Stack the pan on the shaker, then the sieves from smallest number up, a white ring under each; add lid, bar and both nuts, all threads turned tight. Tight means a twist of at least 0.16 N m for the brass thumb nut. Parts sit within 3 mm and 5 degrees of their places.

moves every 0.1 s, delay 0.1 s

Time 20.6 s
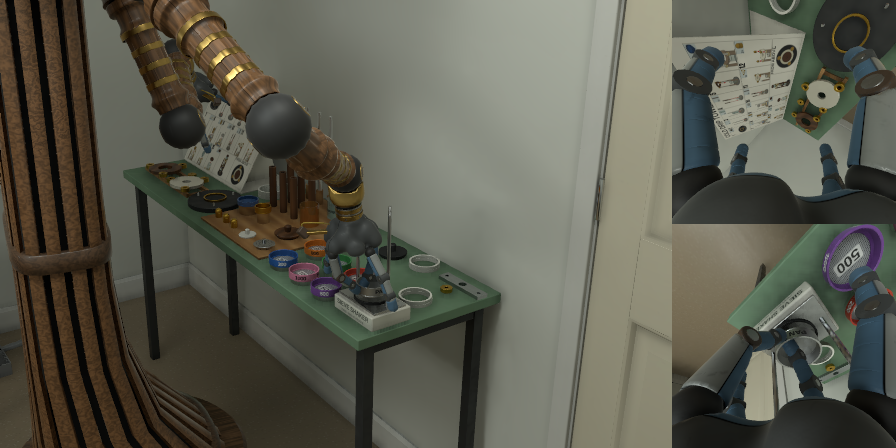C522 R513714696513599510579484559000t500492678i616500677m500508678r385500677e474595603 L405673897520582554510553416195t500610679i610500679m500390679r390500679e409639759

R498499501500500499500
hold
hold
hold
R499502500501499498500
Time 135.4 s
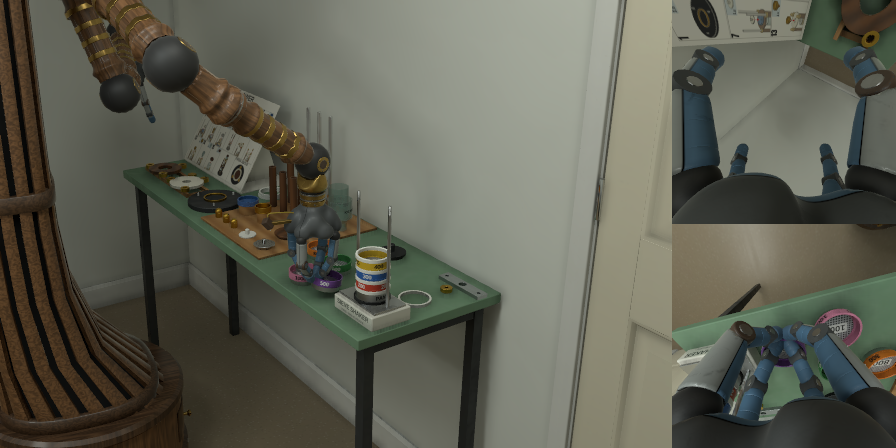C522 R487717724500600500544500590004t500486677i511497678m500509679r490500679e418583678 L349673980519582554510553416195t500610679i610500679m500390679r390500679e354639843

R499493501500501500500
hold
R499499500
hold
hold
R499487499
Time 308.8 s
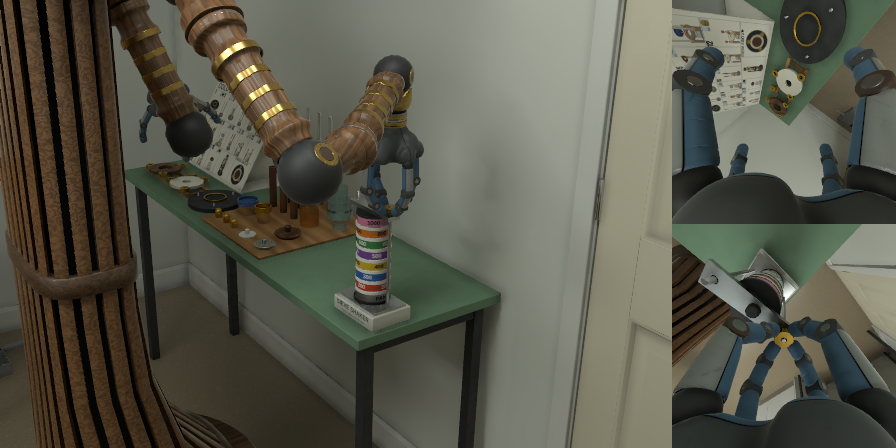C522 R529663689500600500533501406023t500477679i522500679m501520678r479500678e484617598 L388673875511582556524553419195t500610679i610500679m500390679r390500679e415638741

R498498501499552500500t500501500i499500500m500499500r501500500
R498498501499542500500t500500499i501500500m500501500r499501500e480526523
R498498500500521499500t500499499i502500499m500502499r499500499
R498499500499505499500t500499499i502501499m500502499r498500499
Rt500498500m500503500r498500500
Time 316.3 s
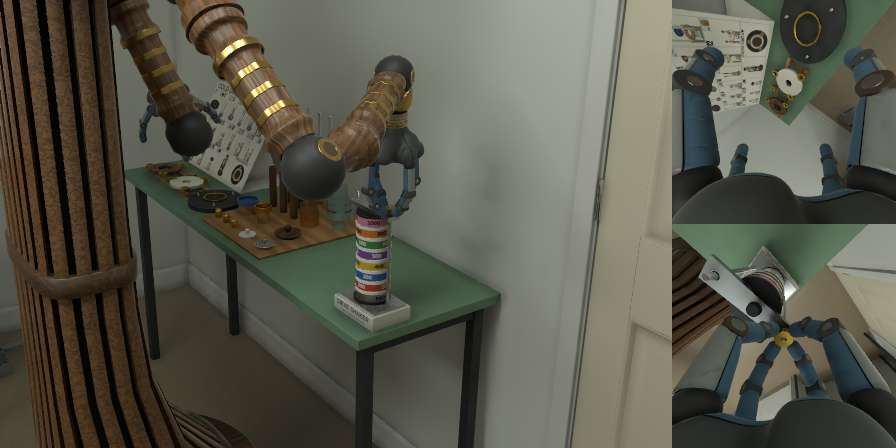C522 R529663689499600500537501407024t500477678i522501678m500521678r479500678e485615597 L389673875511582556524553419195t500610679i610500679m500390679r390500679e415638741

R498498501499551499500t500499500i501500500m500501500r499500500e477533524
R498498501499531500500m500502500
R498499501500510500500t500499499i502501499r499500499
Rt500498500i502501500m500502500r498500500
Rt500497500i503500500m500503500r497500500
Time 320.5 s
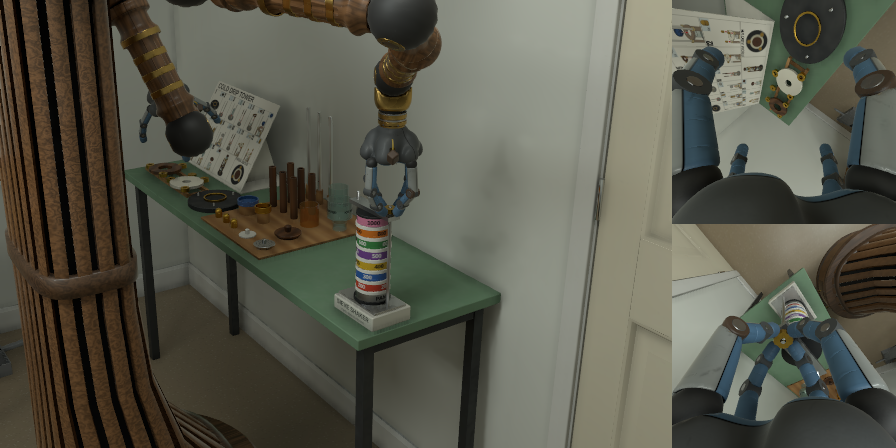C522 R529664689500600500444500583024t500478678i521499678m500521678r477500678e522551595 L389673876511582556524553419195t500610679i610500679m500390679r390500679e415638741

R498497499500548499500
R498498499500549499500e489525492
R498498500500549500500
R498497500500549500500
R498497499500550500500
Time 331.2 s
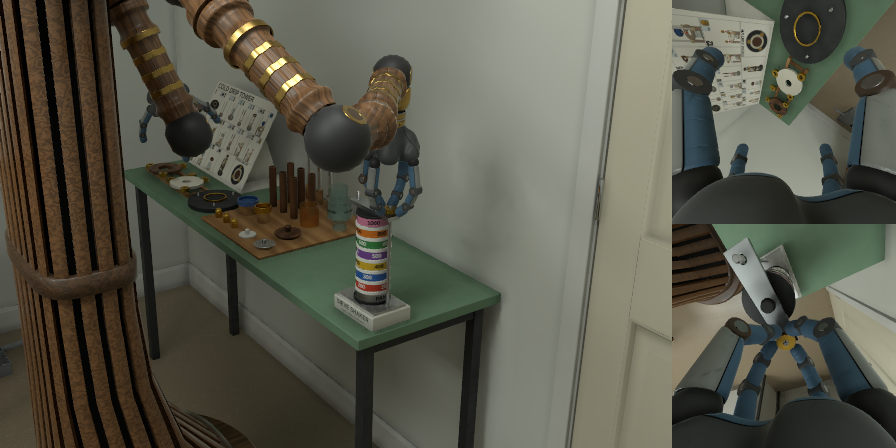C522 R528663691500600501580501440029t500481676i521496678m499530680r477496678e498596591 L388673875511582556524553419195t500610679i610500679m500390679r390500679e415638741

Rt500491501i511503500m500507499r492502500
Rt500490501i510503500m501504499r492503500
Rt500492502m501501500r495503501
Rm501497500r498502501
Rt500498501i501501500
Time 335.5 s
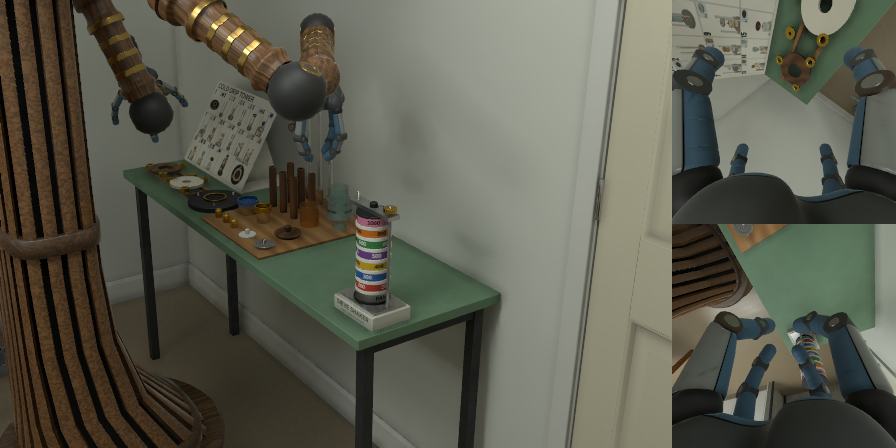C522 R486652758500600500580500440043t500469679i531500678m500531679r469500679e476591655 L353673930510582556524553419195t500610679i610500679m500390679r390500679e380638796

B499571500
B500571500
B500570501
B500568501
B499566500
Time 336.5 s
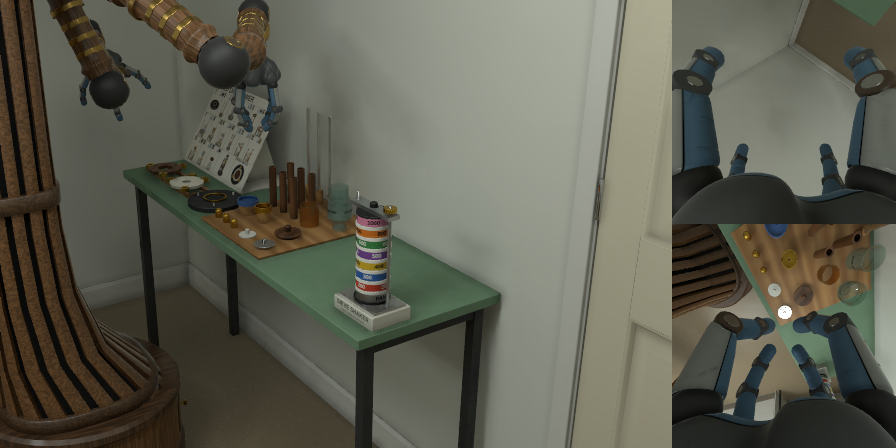C522 R447652818500600500580500441043t500469679i531500678m500531679r469500679e438591715 L315673990510582556524553418195t500610679i610500679m500390679r390500679e342638855

B500540501
B500534500
B500527500
B500520500
B500512500
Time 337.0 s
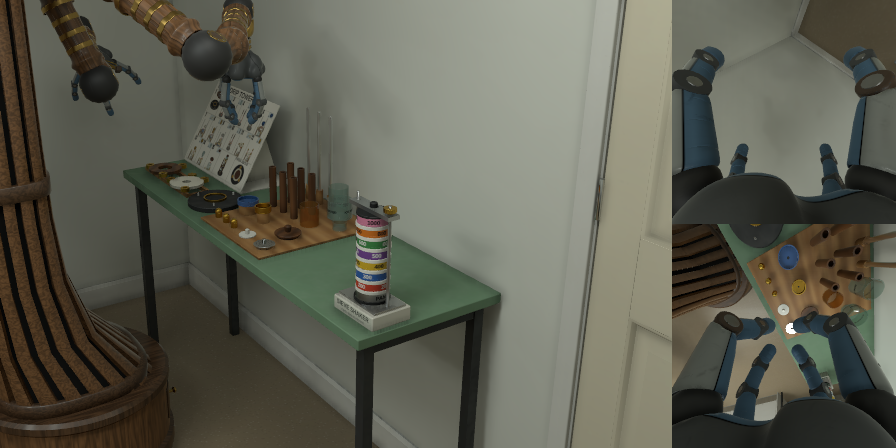C522 R438652833500600500581500441043t500469679i531500678m500531679r469500679e429591730 L305673999510582556524553419195t500610679i610500679m500390679r390500679e333638870

B500505500
hold
hold
hold
hold
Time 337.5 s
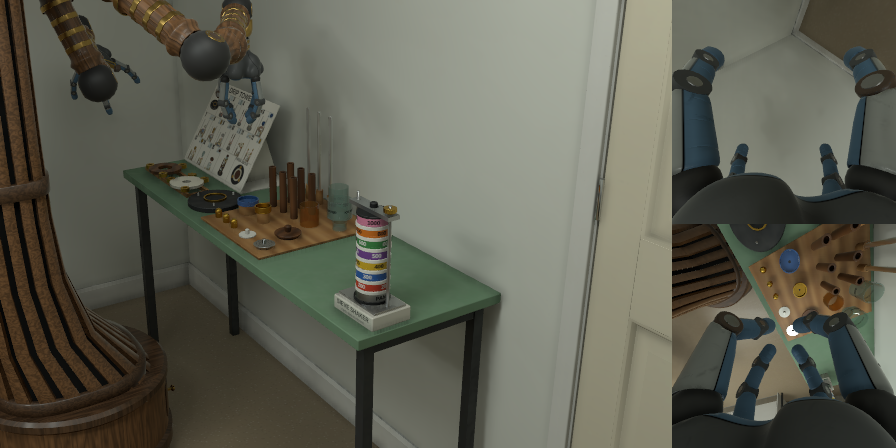C522 R438652833500600500581500441043t500469679i531500678m500531679r469500679e428591731 L305673999510582556524553419195t500610679i610500679m500390679r390500679e332638871

hold
R493504511500495500500
R488509520500489500500
R485513528500485500500
R484515532500484500500e517503532
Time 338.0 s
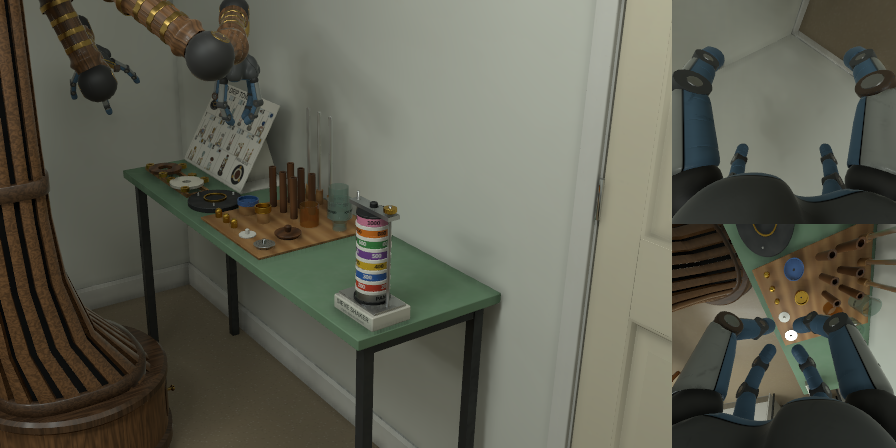C522 R434656841499600500588501453043t500469679i531500678m500531679r469500679e432592738 L304673999510582556524553419195t500610679i610500679m500390679r390500679e332638871

R482516534500483499500
R481516534500482499500
R481516534501482500500
R481516534501482500500e511503536
R482516533501482500500e511501538
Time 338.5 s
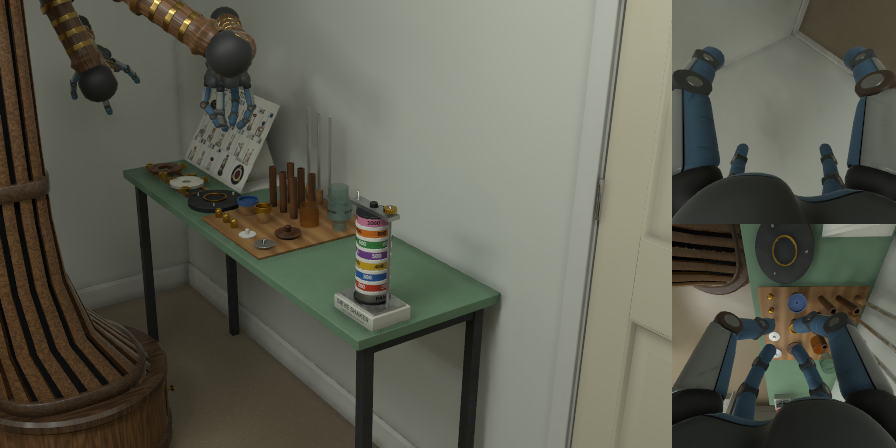C522 R425665860500600499599500485043t500469679i531500678m500531679r469500679e440595758 L304673999510582556524553419195t500610679i610500679m500390679r390500679e332638871

R482516534501482500500e509503539
R482516534501482500500e507504539
R482516534501482500500e505503540
R482516533500483500500e503503540
R482516533501483500500e501503540
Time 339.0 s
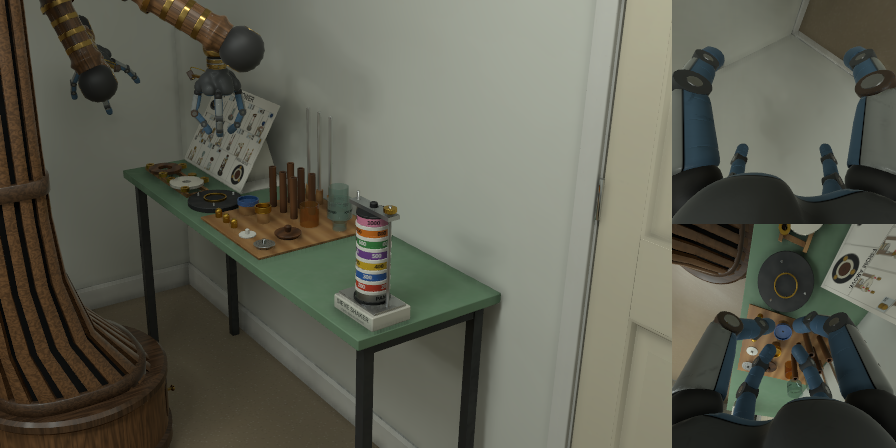C522 R416675879500600499598501519043t500469679i531500678m500531679r469500679e444596781 L304673999510582556524553419195t500610679i610500679m500390679r390500679e332638871

R482516533501482500500e500502539
R482517533501482500500e498502540
R482517533501483500500e496502540
R482517534501482500500e494502540
R482516533501482500500e493501539
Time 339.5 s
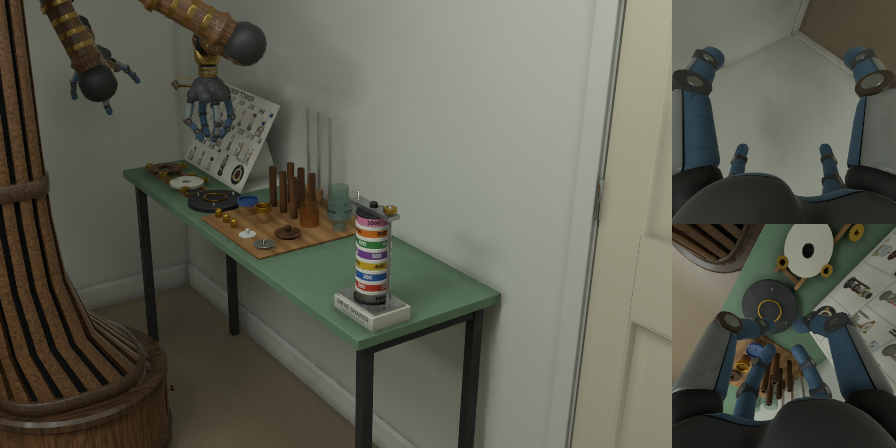C522 R406685898499600499586501552043t500469679i531500678m500531679r469500679e443597803 L304673999510582556524553419195t500610679i610500679m500390679r390500679e332638871

R483516533501483499500e491501539
R483517533501483499500e490500539
R483518533501482500500e488500538
R483518533501482500500e486500537
R483518533501482500500e483501537
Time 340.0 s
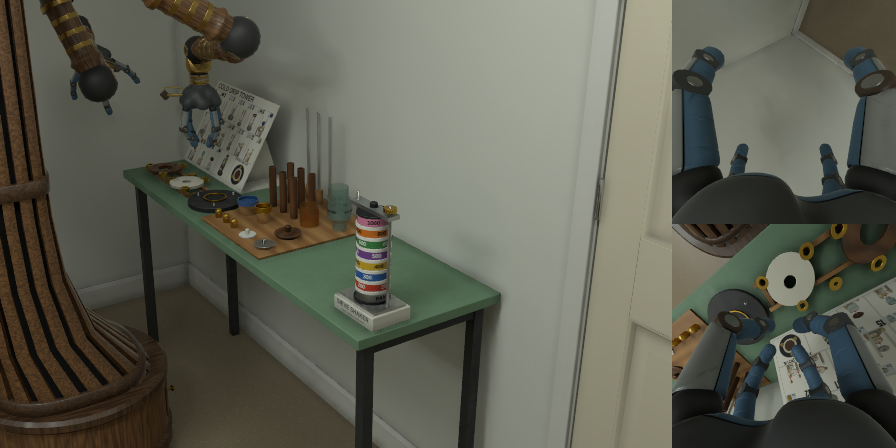C522 R397695917500600499563501577043t500469679i531500678m500531679r469500679e437597826 L304673999510582556524553419195t500610679i610500679m500390679r390500679e332638871

R483519533501482500500e481502536
R482520533502482500500e479502536
R482522533502483500500e476502536
R484524532501483500500
R486526527501485500500
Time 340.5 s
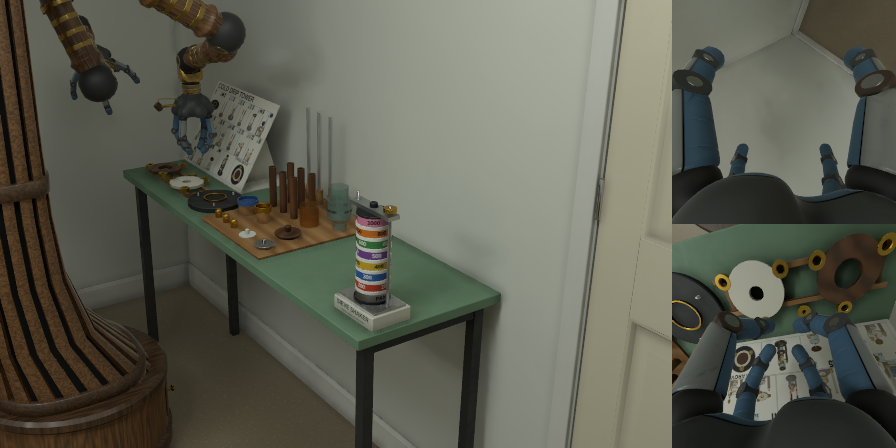C522 R388708937500600499533501594043t500469679i531500678m500531679r469500679e424598847 L304673999510582556524553419195t500610679i610500679m500390679r390500679e332638871

R488528521501488500500
R493526512501493500500
R497520505502497500500
R500511500
R501503498501500500500
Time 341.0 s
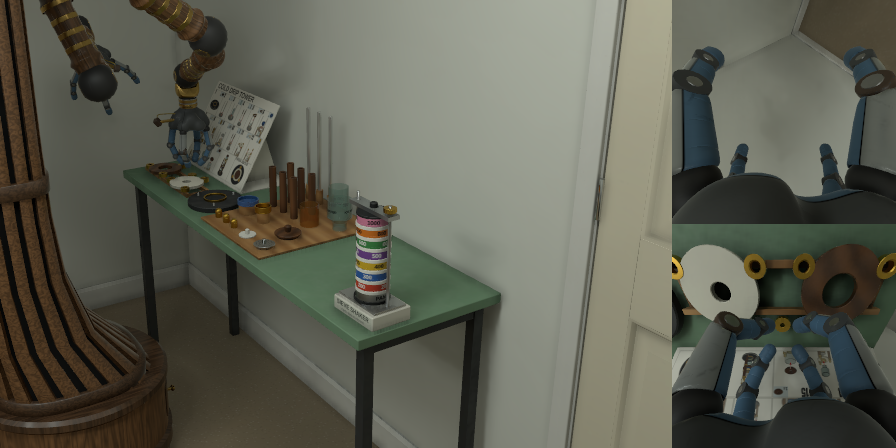C522 R385720943500600500521500598043t500469679i531500678m500531679r469500679e414603855 L304673999510582556524553419195t500610679i610500679m500390679r390500679e332638871

hold
hold
R499499499
hold
hold
hold
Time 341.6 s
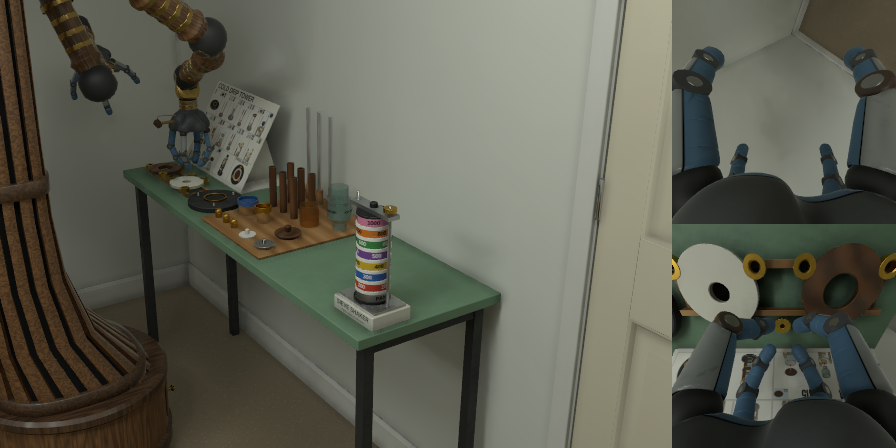C522 R385720943500600500521500598043t500469679i531500678m500531679r469500679e414603855 L304673999510582556524553419195t500610679i610500679m500390679r390500679e332638871

hold
hold
R501499498
R502499497
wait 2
R499500499
R499503498t500506500i495500500m500494500r506500500e498499503
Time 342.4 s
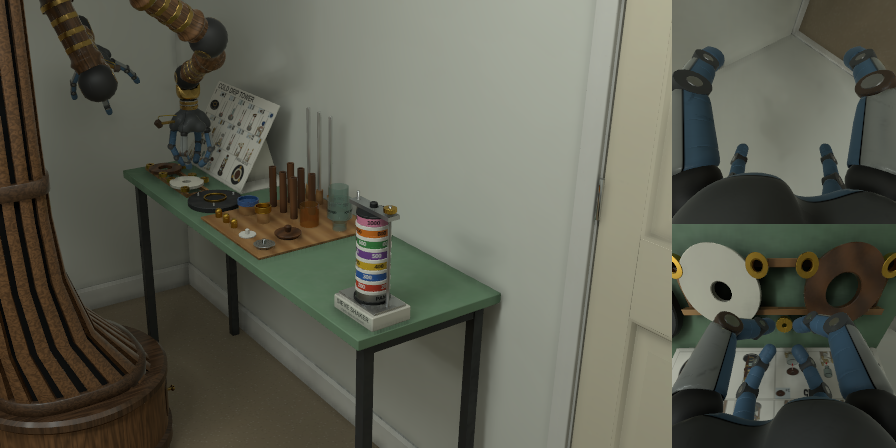C522 R386720943500600500521500598043t500469679i531500678m500531679r469500679e414603854 L304673999510582556524553419195t500610679i610500679m500390679r390500679e332638871

R499505497t500511500i489500500m500489500r512500500
R500506497t500512500i489500500m500488500r512500500
R499507497t500505500i491500500r505500500
R499507498t500503498i495500497m500494497r506500497
R499506498t500502500i498500500m500498500r503500500
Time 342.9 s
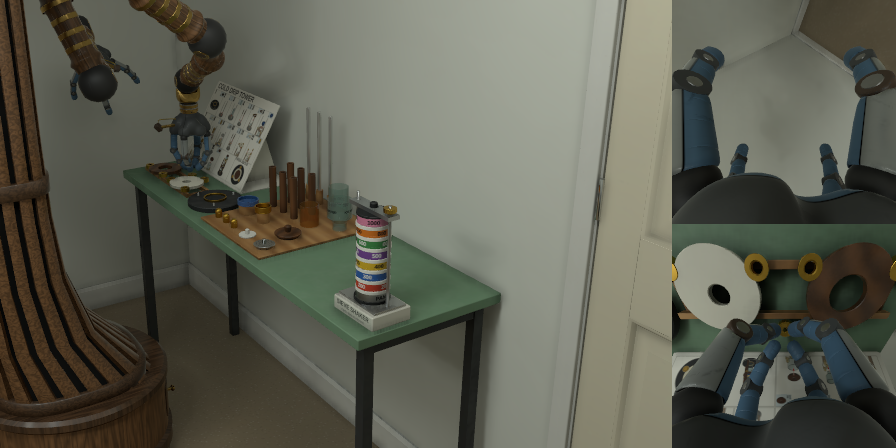C522 R385724942500600500521500598019t500481679i520500679m500519679r480500679e413604854 L304673999510582556524553419195t500610679i610500679m500390679r390500679e332638871

R500505498t500501500i499500500m500499500r501500500
R500504499t500503499i495500498m500496498r504500498
R500503499t500501500i499500500m500499500r502500500
R499502499i499500500m500499500r501500500
R499501499t500502499i497500498m500496498r504500498
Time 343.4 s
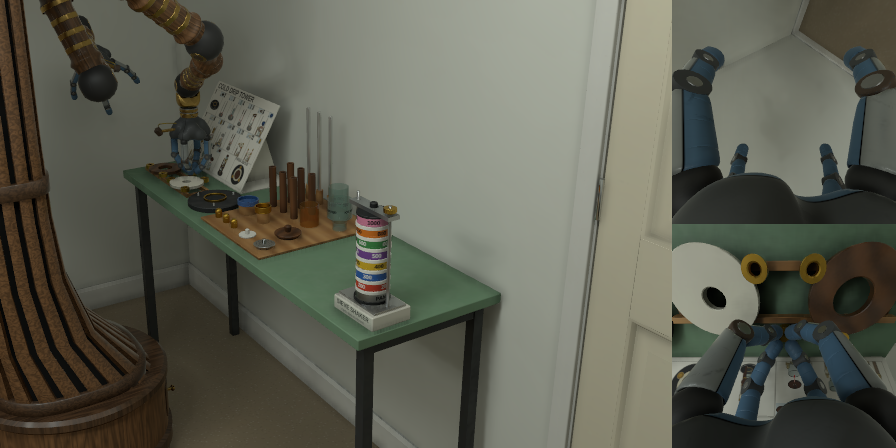C522 R385727942500600500521500598013t500484678i516500677m500516677r484500678e411605855 L304673999510582556524553419195t500610679i610500679m500390679r390500679e332638871

R500500499t500506497i491500496m500491496r510500495
R501500499t500506497i492500496m501491496
R502499500t500503499i497500499m500496499r504501498
R504499501t500499501i502501501m500502501r499501501
R506499502t500497502i505501503m500504502r496501502
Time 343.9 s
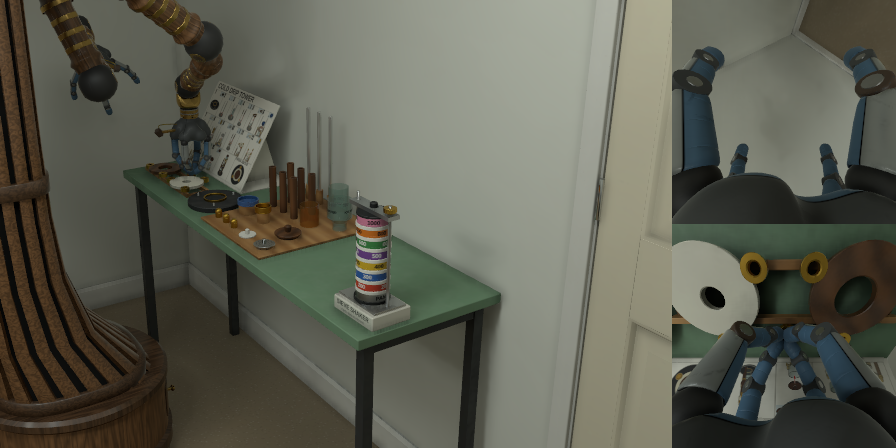C522 R386727942500600500521500598005t500487677i512499676m500511676r489499676e411606855 L304673999510582556524553419195t500610679i610500679m500390679r390500679e332638871

R506499502t500501500i499501500m500499500r502501500
R507499502t500499501i503501502m500502502r498500501
R507500502t500503499i498500499m500497499r503500499
R506500502t500505497i495500497m500494496r506500496
R505500501t500504498i496500498m500495497r505500497
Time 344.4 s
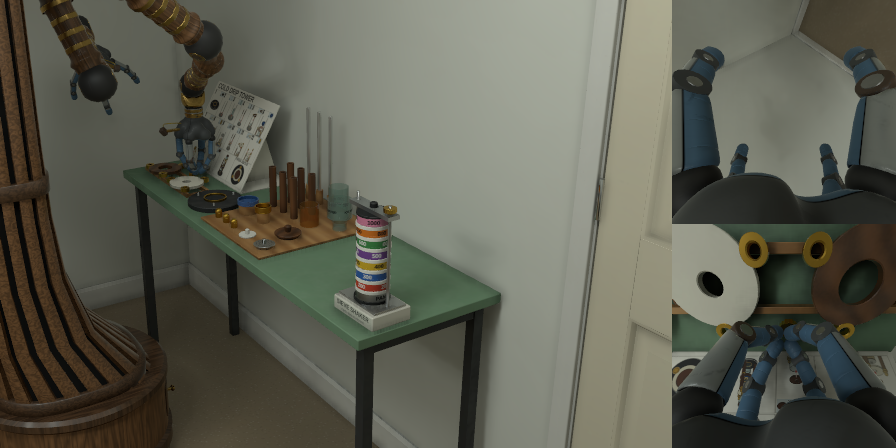C522 R389727944500600500521500598008t500486678i514500677m500513677r488500677e410605856 L304673999510582556524553419195t500610679i610500679m500390679r390500679e332638871

R504499500t500502499i498500499m500498499r502500499
hold
R500499499
R499497499t500498499i502500500m500502500r498500500
R499495499t500491501i510500502m500510502r489500502
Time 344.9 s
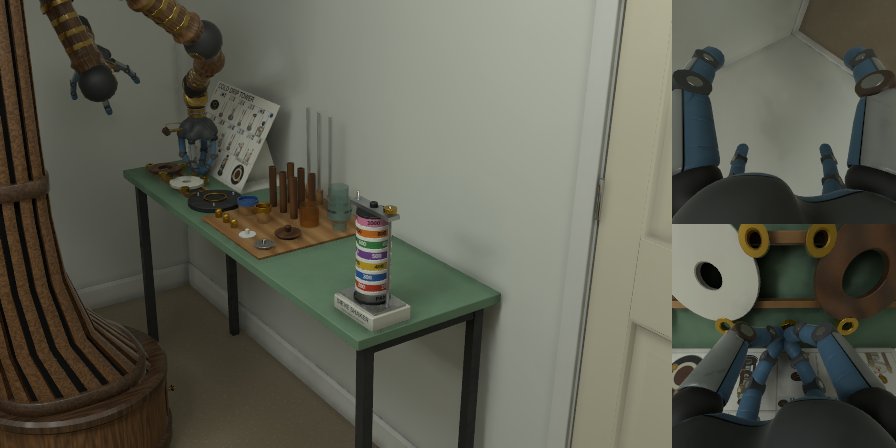C522 R391727945500600500521500598007t500486678i513500676m500512677r488500677e411605856 L304673999510582556524553419195t500610679i610500679m500390679r390500679e332638871

R499494499t500486501i515500502m500515502r484500502e503495502
R499494498i513500502m500514502
R498495498
R498497498
hold
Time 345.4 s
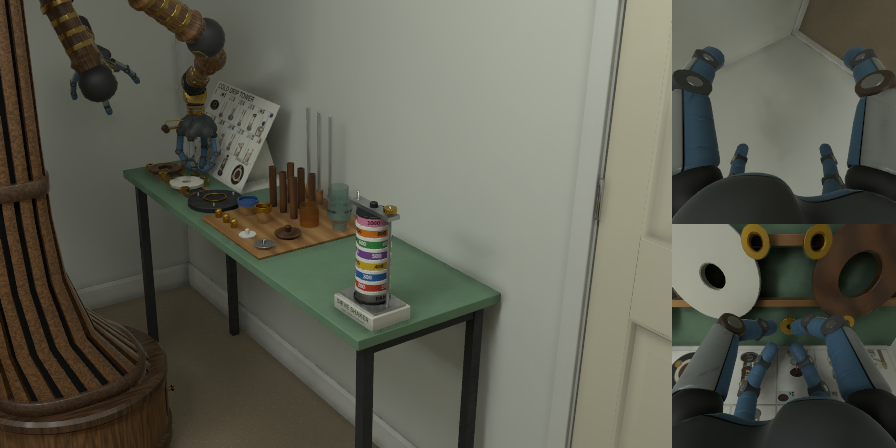C522 R390724944500600500521500598037t500472679i528500679m500528679r473499679e412603856 L304673999510582556524553419195t500610679i610500679m500390679r390500679e332638871

hold
hold
hold
R499499498
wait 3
R497500499t500501500i499500499m500498499r502501499
R494501499t500504498i494500497m500493497r506501497
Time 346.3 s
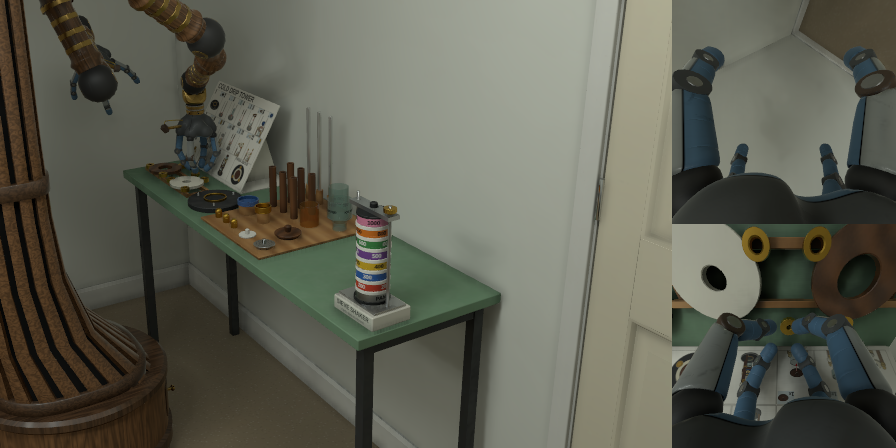C522 R390724944500600500521500598037t500472679i529500679m500529679r472500679e412604856 L304673999510582556524553419195t500610679i610500679m500390679r390500679e332638871

R493502499t500501500i499500500m500498499r501500500
R494502499t500503499i495500498m500495498r505500498
R496503499t500506497i491500496m500491496r509500496
R498504499t500508496i488500494m500488494r512500494
R499504499t500497501i504500502m500504502r496500502
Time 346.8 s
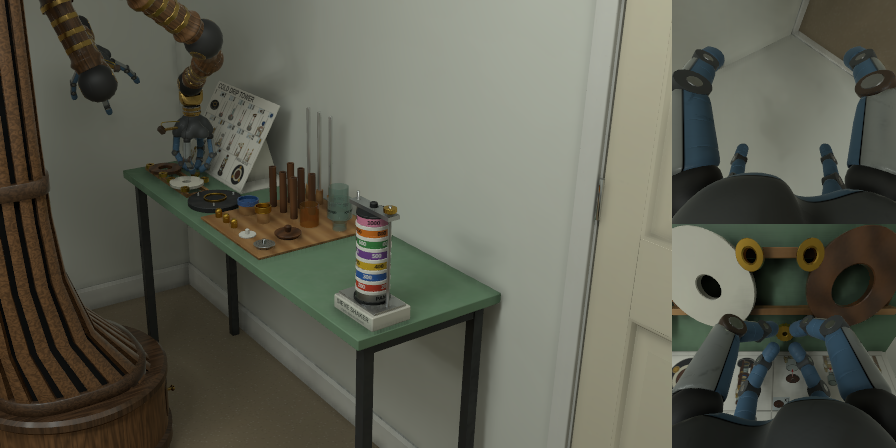C522 R387726945500600500521500598022t500478676i520500675m500519675r481500675e410605857 L304673999510582556524553419195t500610679i610500679m500390679r390500679e332638871

R499503499t500498502i503500502m500503502r497500502
R501502499t500494504i509500505m500509505r490500505
R503502499t500497502
R504502499
R504502498
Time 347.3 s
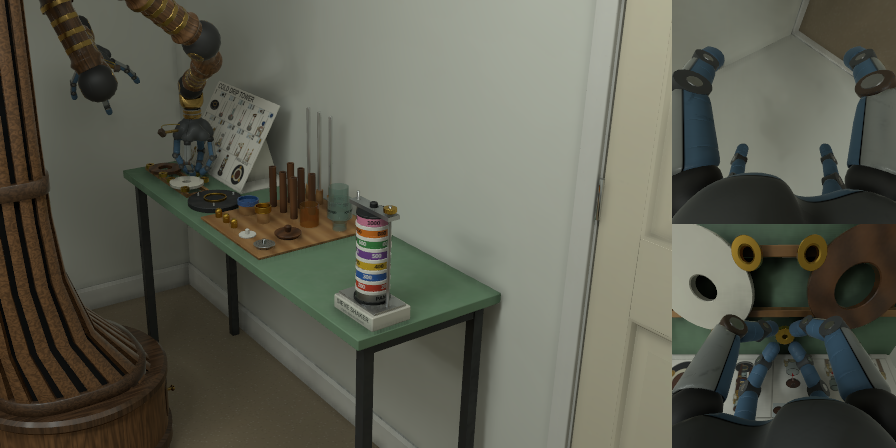C522 R388728945500600500521500598031t500474679i526500678m500525678r475500678e409606857 L304673999510582556524553419195t500610679i610500679m500390679r390500679e332638871

R504501498
R504501499
hold
R501499499
hold
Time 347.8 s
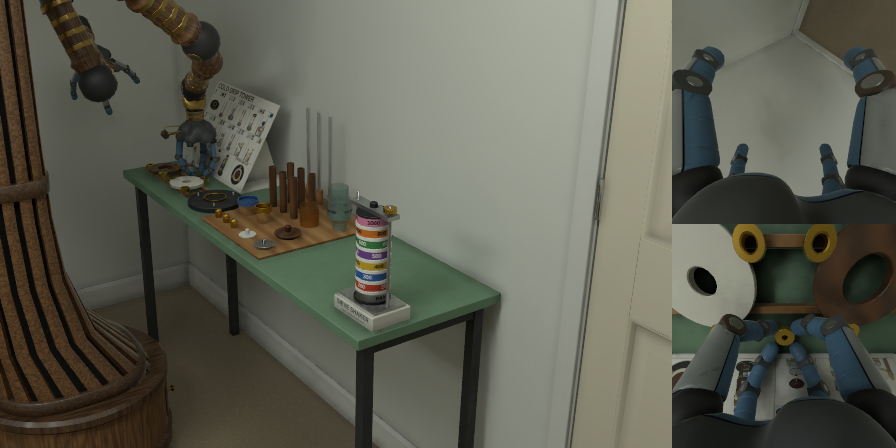C522 R390729945500600500521500598033t500474679i527500679m500526679r474500679e409606857 L304673999510582556524553419195t500610679i610500679m500390679r390500679e332638871

Rt500505500i495500500m500495500r504500500
hold
Rt500505500i495500500m500495500r505500500
Rt500499500i501500500m500499500r505500500
Rm500500499r502500500
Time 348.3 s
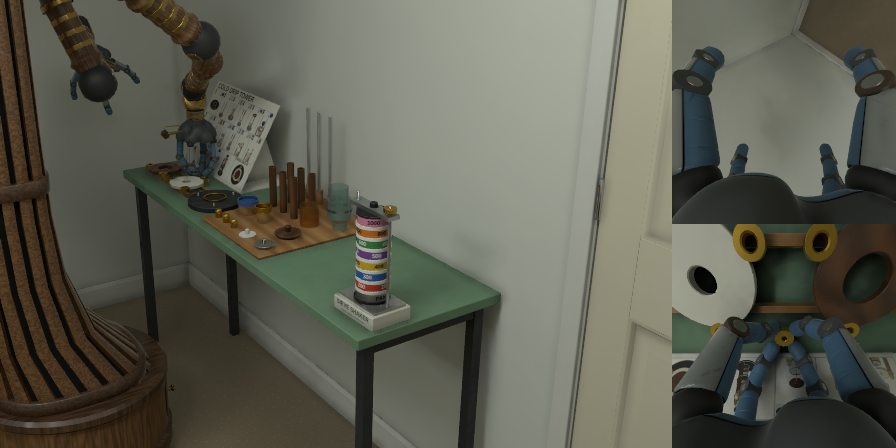C522 R390729945500600500521500598027t500477680i524500680m500523680r478500679e409606857 L304673999510582556524553419195t500610679i610500679m500390679r390500679e332638871

Rt500506497i493500496m500493496r505500497
Rt500510496i487500494m500488494r509500494
Rr510500494
R500497498m500488495
R500493498r509500496
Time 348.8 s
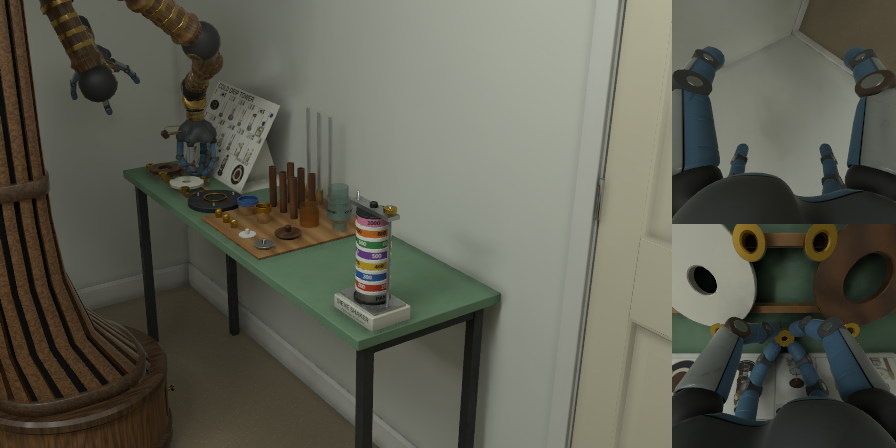C522 R390729945500600500521500598024t500478679i523500679m500522679r479500678e409606856 L304673999510582556524553419195t500610679i610500679m500390679r390500679e332638871

R500489499
R499486499
R500485499e507492500
R500486499e507492501
R499490498t500509495i487500494m500487493r511500494
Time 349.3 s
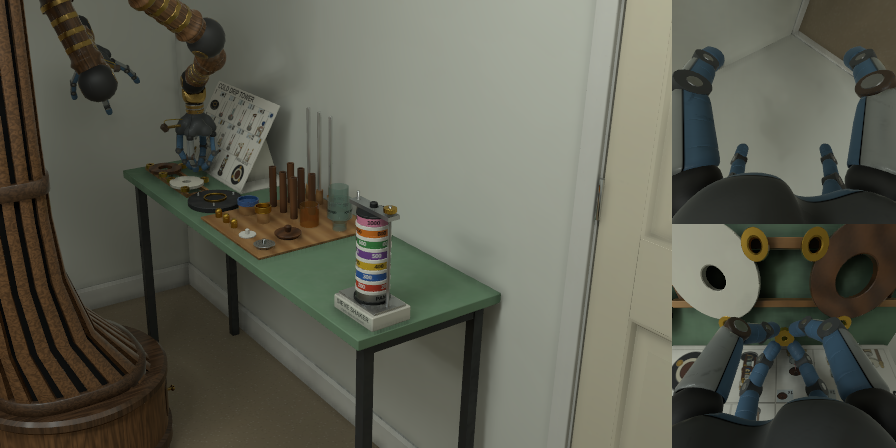C522 R390722945500600500521500598024t500478679i523500679m500522679r479500678e413603855 L304673999510582556524553419195t500610679i610500679m500390679r390500679e332638871

R499494498t500510495i486500494m500485493r512500494
Rt500511495i485500493m500484492r513500493
R500499499
Rm500484491
Rt500511494
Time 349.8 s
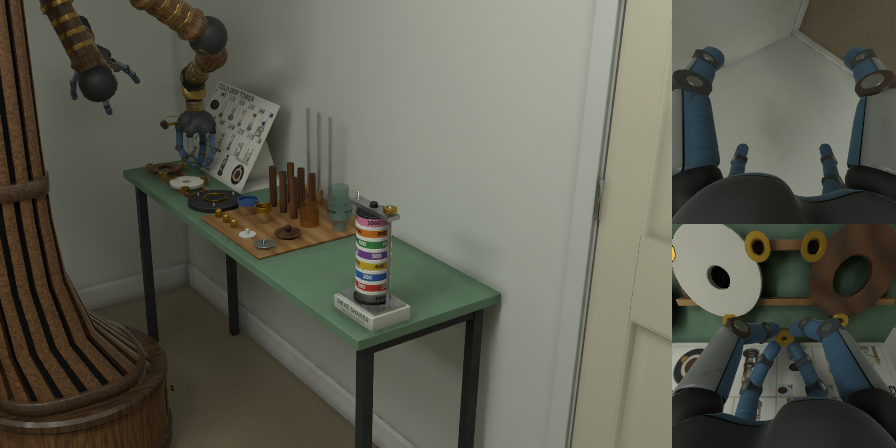C522 R390721944500600500521500598024t500478679i523501679m500521679r479500678e414602855 L304673999510582556524553419195t500610679i610500679m500390679r390500679e332638871

hold
R500499499
hold
R501493497
R503483492500499500500
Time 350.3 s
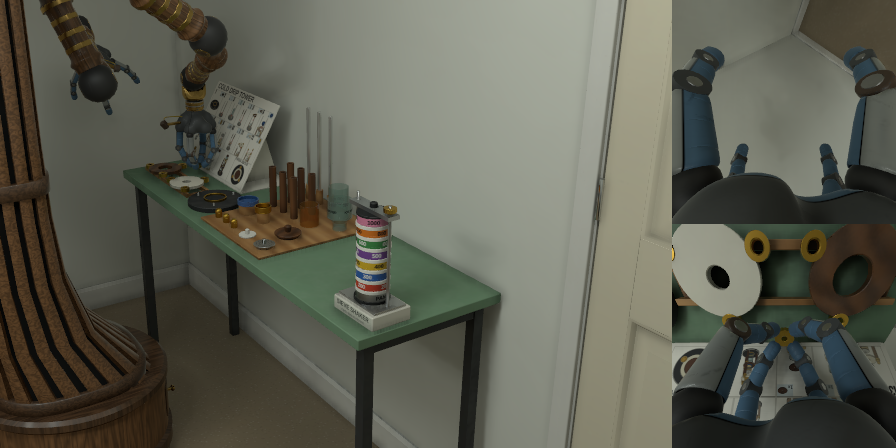C522 R390720944500600500521500598023t500478679i523501679m500521679r479500678e415602855 L304673999510582556524553419195t500610679i610500679m500390679r390500679e332638871

R508475484500497500500
R514474473500496500500e530488476
R519476465500496500500e534487468
R522478459500495500500e534489463
R524480455499494501500e532489460
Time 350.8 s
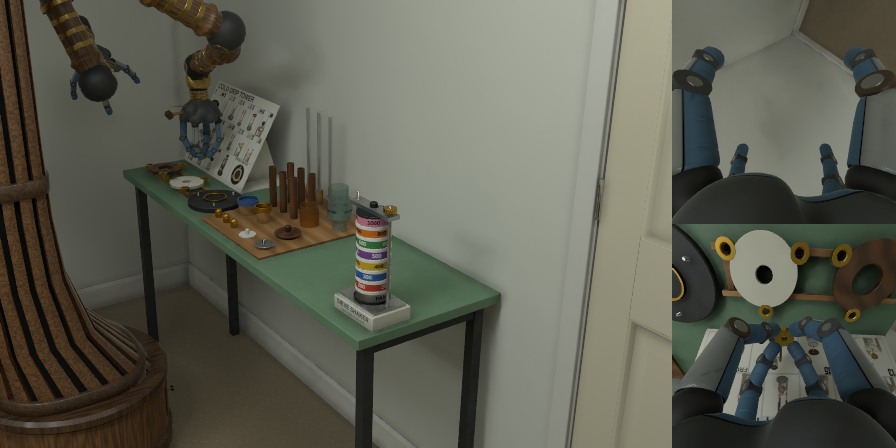C522 R398707929501600501514499599023t500478679i523501679m500521679r479500678e431596839 L304673999510582556524553419195t500610679i610500679m500390679r390500679e332638871

R524482454499494501500e530487459
R524483454499494500500i484500492r512501494e527486459
R524483454499494500500e524485458
R525484454499494500500e522483458
R525485454498494500500e520482458
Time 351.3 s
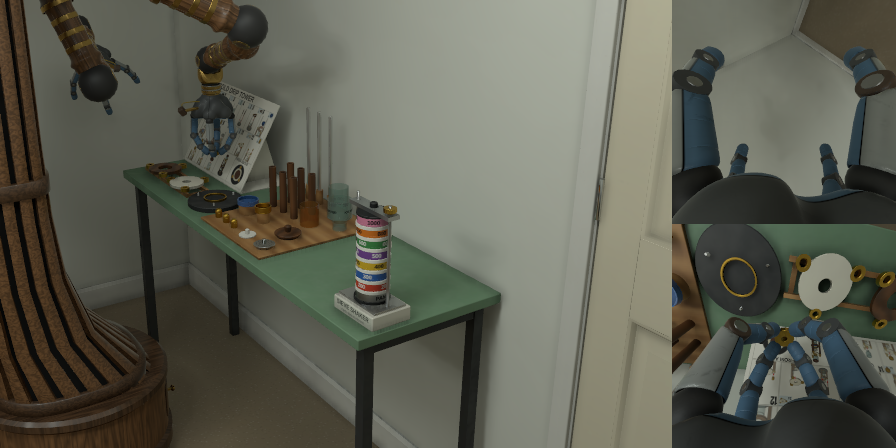C522 R411698904500600501502499600023t500479679i522501679m500521679r479500678e446588814 L304673999510582556524553419195t500610679i610500679m500390679r390500679e332638871

R526485454498494500500e517482459
R525485454499494500500e515480456
R524486453499494501500e513478456
R525485454499494501500e511477457
R525485455499495500500e509476456
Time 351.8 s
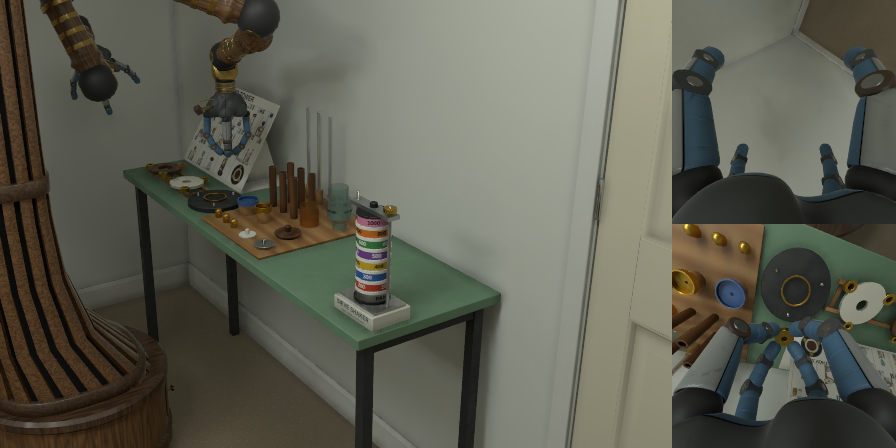C522 R425690879500600501491499600023t500479679i522501679m500521679r479500678e454576788 L304673999510582556524553419195t500610679i610500679m500390679r390500679e332638871

R525486454499495500500e506476457
R524486455499494500500e503476458
R524486455499494500500e501474459
R524486455499494500500e499473460
R524486455500494500500e497471460
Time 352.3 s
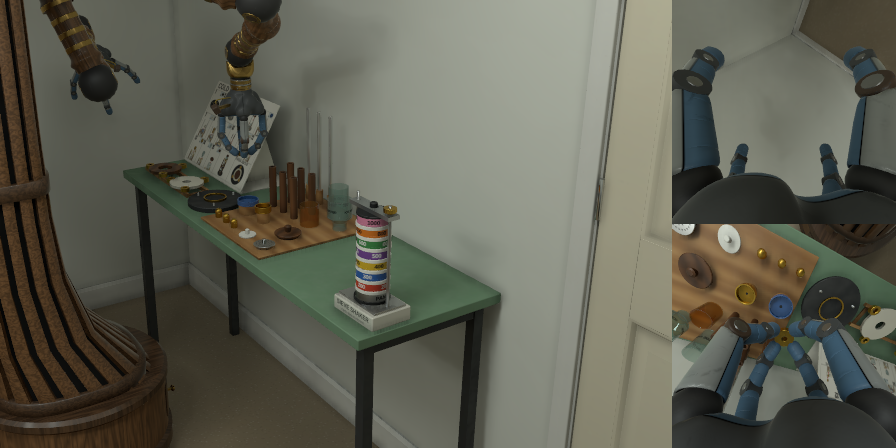C522 R439682854500600500480500598023t500479679i522501679m500521679r479500678e455562764 L304673999510582556524553419195t500610679i610500679m500390679r390500679e332638871

R524486455500494500500
R524486455499494500500
R524486456499494500500
R525486456499495500500
R524486455500495500500e487472467
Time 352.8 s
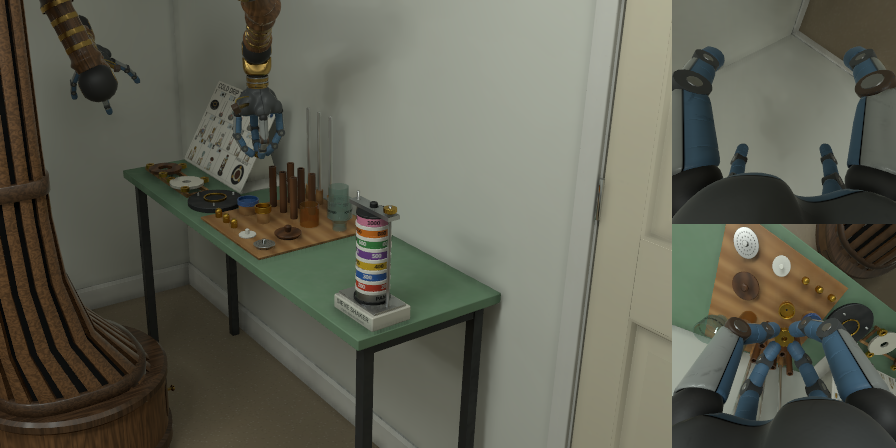C522 R452675828500600500469500595023t500479679i522501679m500521679r479500678e449547741 L304673999510582556524553419195t500610679i610500679m500390679r390500679e332638871

R524486455500494500500e486472469
R524486455499494500500e485476472
R524486455499494500500t499511494m501483491r511501495e485476475
R524486456500494500500t499511494e484476476
R524486456500494500500t499511494
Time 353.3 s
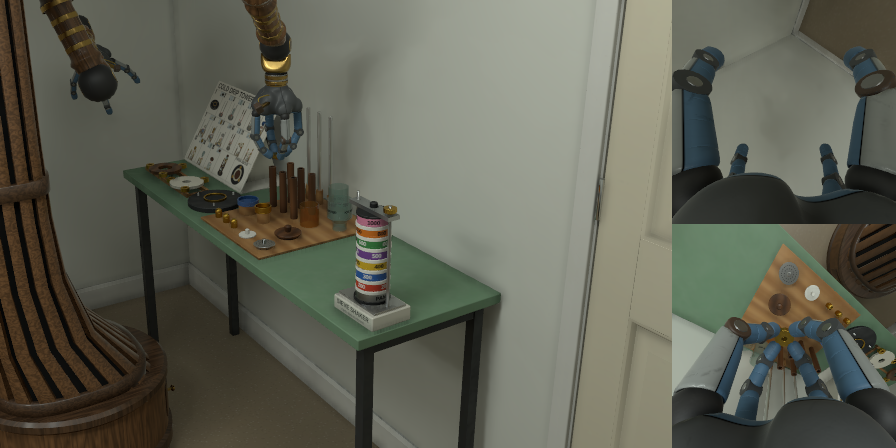C522 R466668803500600500458499591023t500479679i522501679m500521679r479500678e440533725 L304673999510582556524553419195t500610679i610500679m500390679r390500679e332638871

R524486455499495499500t499511494
R523486455499495499500t499511494
R523487455500494500500t499511494e483488481
R524487455500494500500t499511494e484490483
R524486455499494500500t498511494e485492485
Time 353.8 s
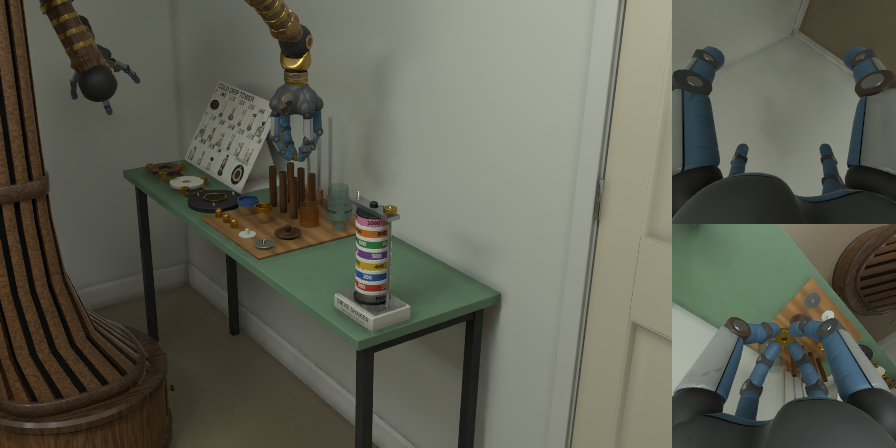C522 R479661777500600500448500586023t500479679i522501679m500521679r479500679e429525713 L304673999510582556524553419195t500610679i610500679m500390679r390500679e332638871

R524486456499494499500t498511494e486496486
R524487456500494499500t498511494e487499487
R524487455500494500500t498511494e489501489
R524488455500494500500t498511494r512501494e489501490
R524488455500494499500t498511494e492504492
